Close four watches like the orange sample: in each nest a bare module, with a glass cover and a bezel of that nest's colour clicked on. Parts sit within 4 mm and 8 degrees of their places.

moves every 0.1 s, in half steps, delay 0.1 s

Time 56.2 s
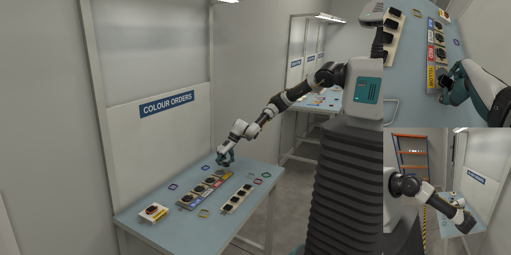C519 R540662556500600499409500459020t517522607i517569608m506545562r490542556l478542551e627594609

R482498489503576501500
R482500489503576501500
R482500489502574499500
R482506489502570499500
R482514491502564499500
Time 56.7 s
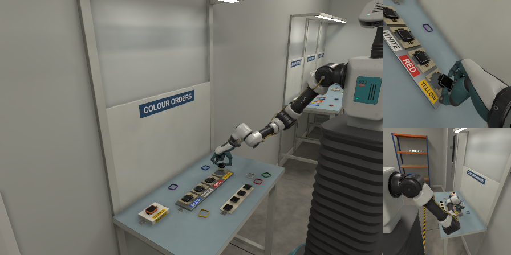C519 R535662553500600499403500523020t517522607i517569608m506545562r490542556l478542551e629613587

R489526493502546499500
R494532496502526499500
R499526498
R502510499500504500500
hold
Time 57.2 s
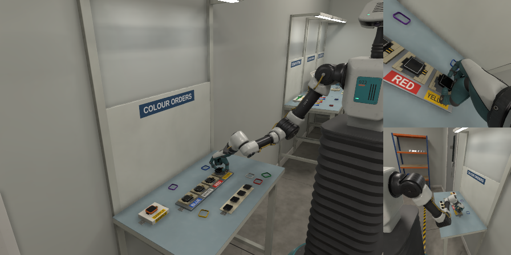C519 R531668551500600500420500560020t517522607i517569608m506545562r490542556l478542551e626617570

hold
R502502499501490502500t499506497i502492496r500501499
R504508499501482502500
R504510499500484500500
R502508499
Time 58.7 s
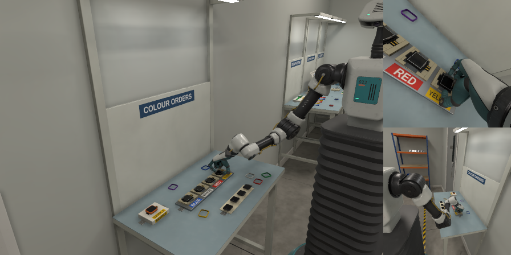C519 R532672551500600500415500553028t515516607i517576608m506544566r490541559l478541553e627618571

Rm500500505r500500503l500500503
Rr500500502l500500502
Rr500500502
Rm500500501
Rr500500502l501500501
R502486499
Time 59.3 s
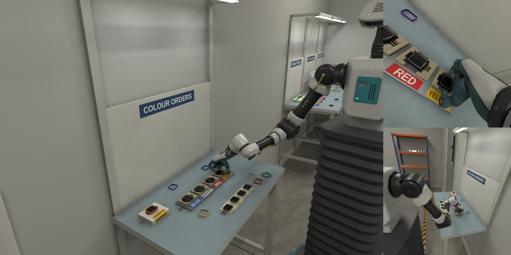C519 R532672551500600500415500553029t516516607i517577608m506543574r490540564l478540558e627618572

R502466499
R502446499l500499501
R501432497
R502442499
R502466499
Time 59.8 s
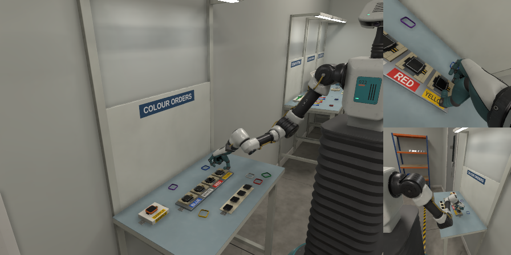C519 R532665551500600500415500553029t516516607i517577608m506543574r490540566l479539559e626616575

hold
hold
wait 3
Rt501499503i499503505
Rt502492512i498512514
Rt501481516i498522516
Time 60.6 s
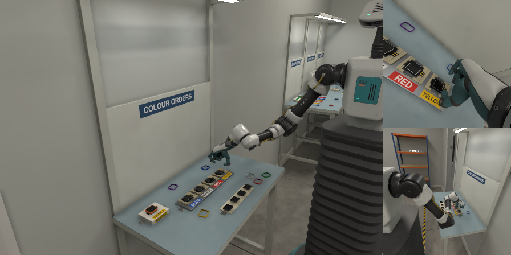C519 R532659551500600500415500553030t516516609i516579611m506543574r490540566l479539560e625615576

Rt499475513i500524510
Rt499480505i501515502
Rt498489500
hold
Ri500501500
Rt500499500
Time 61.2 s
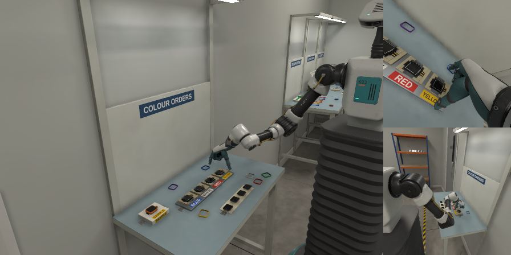C519 R532659551500600500415500553071t515488623i515605624m506543574r490540566l479539560e625615576

R503498497t500505501i500490502
R505496490t500511501i500488502
R510496478t500513501i500488501
R516496465500502500500t500512501i500488500
R521496455i500489500
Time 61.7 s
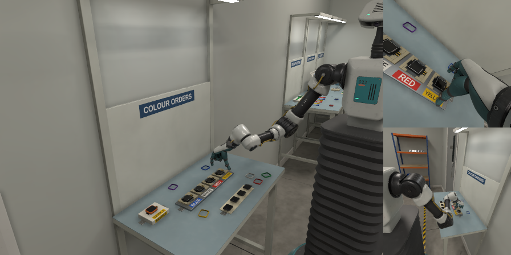C519 R533659549500600500415500553055t515498624i515593625m506543574r490540566l479539560e625616575

R523496444500502500500t500503499i500488500
R527496436500502500500t500501498i500490500
R529496434500504500500t500506499i500495500
R530496433t500510500i500496500
R530498433500504500500t500511500
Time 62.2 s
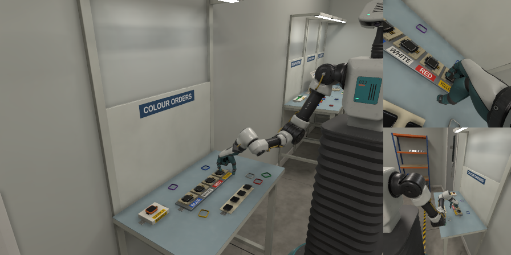C519 R539659534500600500417500555038t515507625i515578626m506543574r490540566l479539560e630621562

R530498433t499500500i500497500
R530498433500504500500t500503499i500493499m500500498r500500499l500500499
R530498433t500499500i500499500m500501500r500499500l501500500
R530500433500502500500t500506499i500496499m500500499r500500499l500500499
R529500436500502500500t500504500i500504500m500500501r500500501l500500501
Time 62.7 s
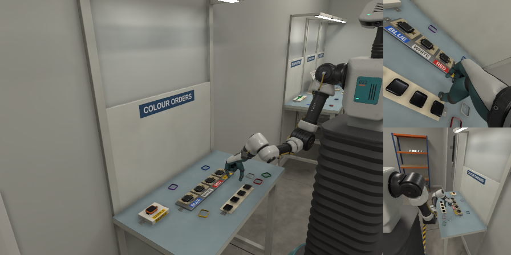C519 R546659518500600500418500557030t515514624i515573625m506544573r490540566l479539559e635623545

R527502442500504500500t500503500
R523504448
R518510460
R513512470
R508516485
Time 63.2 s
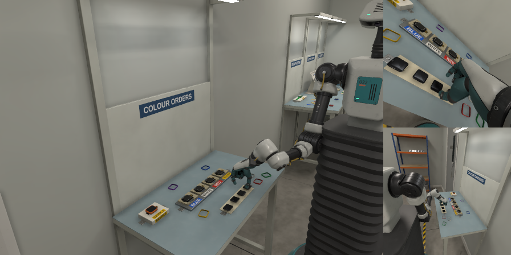C519 R552661505500600500419500559028t515517624i515576625m506543574r490540566l478539560e640623533

R504518494
hold
R503502501
hold
hold
hold
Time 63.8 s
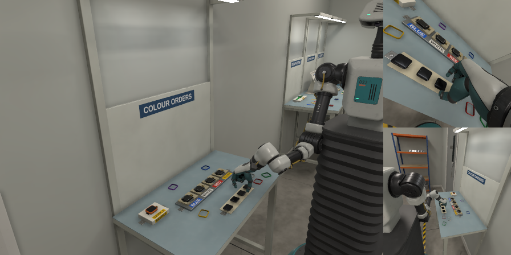C519 R552664504500600500419500559028t515517624i515576625m506543574r490540566l478539560e641623532

R501506497
R501516497
R501520497500502500500
R502518499
R502512499
R504508499t500505500i500496500
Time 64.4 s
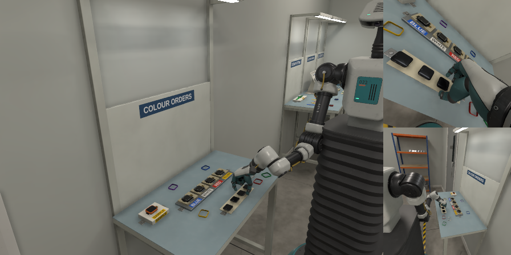C519 R552668503500600500420500560028t515517624i515576625m506543574r490540566l478539560e641622531

hold
R502500499i500496500
Rt500504500i500496500
Rt500504500
Ri500496500
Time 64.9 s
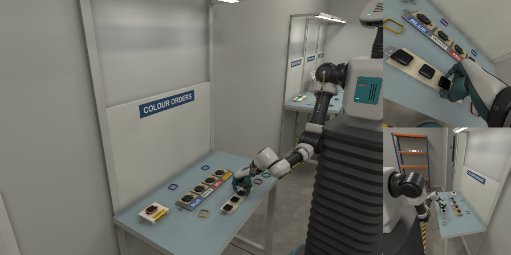C519 R552670503500600500420500560021t515522624i515572625m506543574r490540566l478539560e641623532

Rt500504500i500496500
Rt500501500i500499500
Rt500506499i500495499m500500499r500500498l501500498
Rt501508498i501493498m500500497r500500497
Rl501501497
R502490499t500509498i501492498m500500497r500500497l501500497
R503482501m500500497r500500497
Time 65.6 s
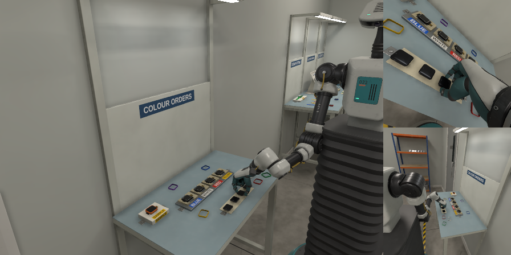C519 R552670503500600500420500560016t515525624i516570625m506544572r490540564l479539558e641622532

R503466501m500500497r500500497l500500498
R499452509m500500497r500500497l500500498
R484450539
R468458576501498502500m500500497r500500497l500501498
R458474607
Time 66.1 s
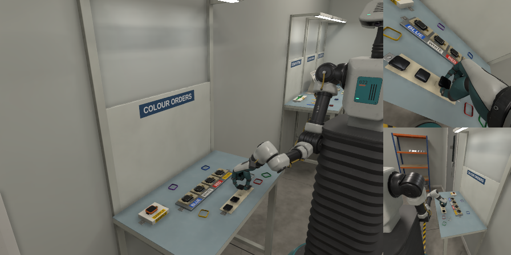C519 R552663505500600499420500560016t515525624i515569625m506544568r490540560l479539555e640623533

R451486619500496500500
R448494623i501492499m500501497r499501498l500501498
R449496620502498499500
R454498614502498499500
R459502600r500502499l500501499
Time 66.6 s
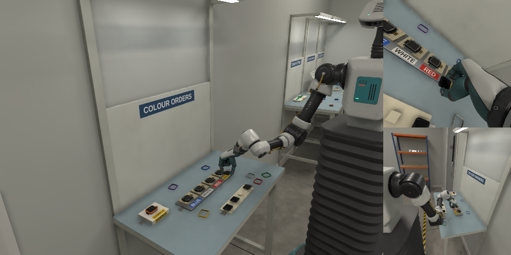C519 R538659535500600500418500558016t515526624i515570625m506544563r490541557l478541552e629621560

R473512570
R485520539
R496516512
hold
R501498497
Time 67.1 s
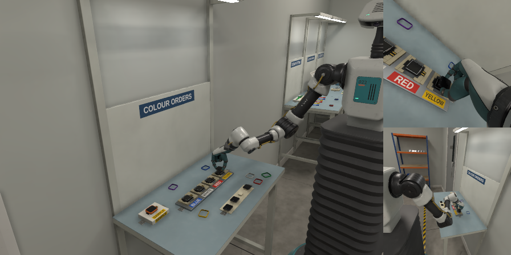C519 R532662551501600500418500557016t515526624i515570625m506545563r490542556l478542551e625617573

hold
hold
R504504499t502508498r500501500
R503512497
R503516497500502500500
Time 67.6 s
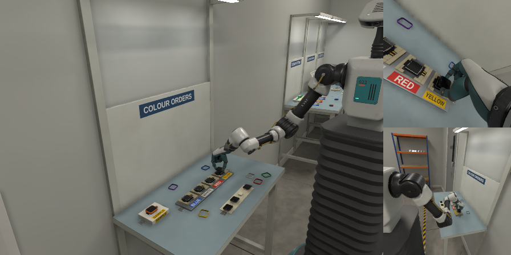C519 R532664551500600500418500557016t515526624i515570625m506545563r490543556l478542551e625617572

R501514497
R501510497
R501506497t500506499i500494499
Rt500502500i500498500
Rt500499500i500501500
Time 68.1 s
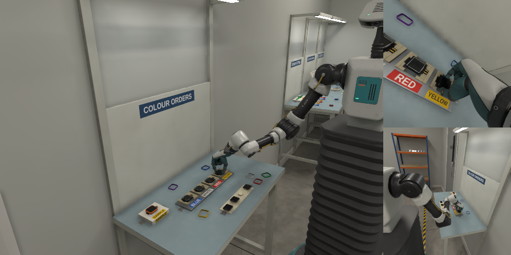C519 R532667550500600500418500558016t516526624i515570625m506545563r490543556l478542551e626618570

Rt500497500i500503500
hold
R502498499
Rt500498500m500499503r500498502l500499502
Rm500499507r500497504l500499503
R502494499m500499509r500498507l501498506
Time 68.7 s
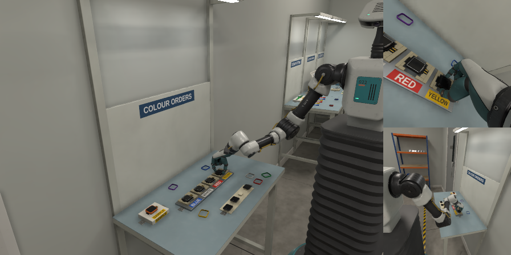C519 R532667550500600500418500558021t516522624i515573625m506545563r490543556l478542551e626618570

R502486499t499499500l500499504
R502478499m500500505r500500503
R497476503r500500502l500500502
R489478510t500499500r500500502
R480486515
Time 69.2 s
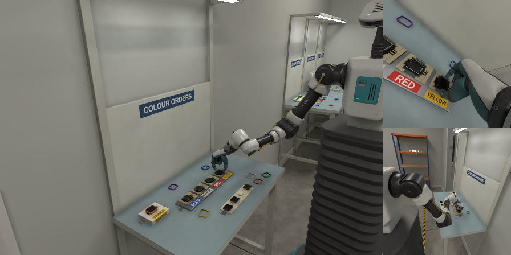C519 R531665551500600500418500558022t515521624i515573625m507543573r490541563l478540557e625617572

R475494519r500500502l501500501
R482502515
R489506510l500500501
R497510503
R502512499l500499501
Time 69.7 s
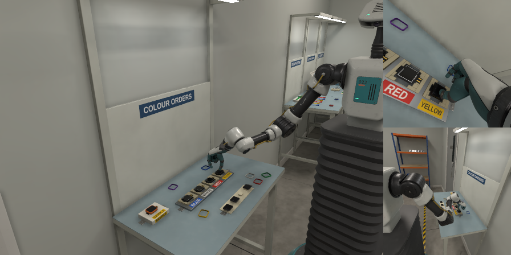C519 R527664554501600500418500558023t515520624i515573625m507543574r490541566l479540558e622615572

R506514498
R506520498
R506524500
R506528500t501499501
R506528500
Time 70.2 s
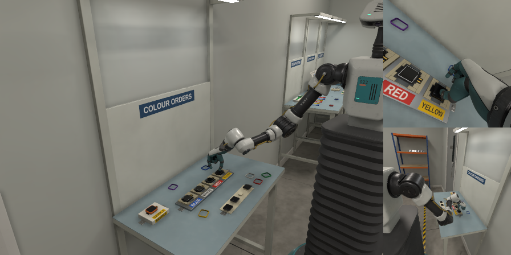C519 R526665554500600499418500557022t514521623i515573625m507543574r490540566l479539559e622615572

Rt502499502
Rt502498502
hold
Rt503498501
R507524502
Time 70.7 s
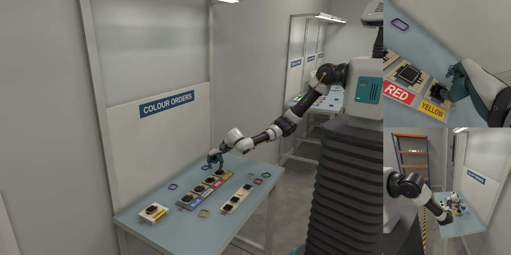C519 R526665554500600499418501557022t514521624i515573625m507543574r490540566l479539559e621615572

R506516500t504498501
R504508501
R504498499
R509484495
R516464491
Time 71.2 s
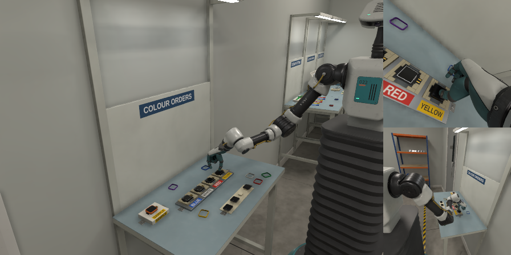C519 R526665555501600499418501557023t515520625i515573625m507543574r490540566l479539559e621615572

R542454480t499500500
R581458465501502502500t498501499
R613474452
R624486448500502500500
R613496452
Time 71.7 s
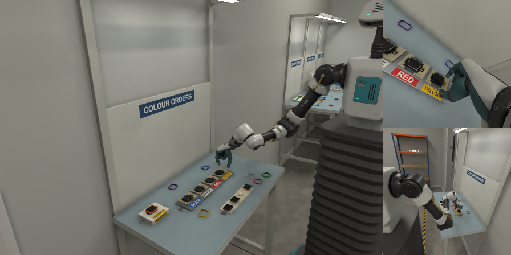C519 R540657549500600500419500558023t516520625i515573625m507543574r490540566l479539559e630618576

R590500462
R559500474500502500500
R527498487
R507498496
hold
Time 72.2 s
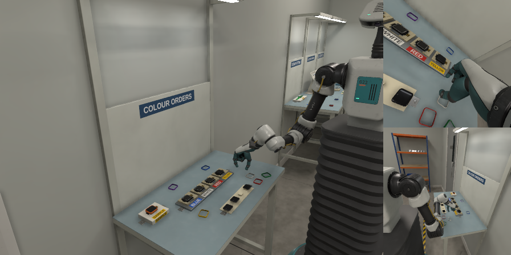C519 R559657541499600500420499560023t515520624i515573625m507543574r490540566l479539559e645624571

hold
hold
hold
R501498496
hold
hold
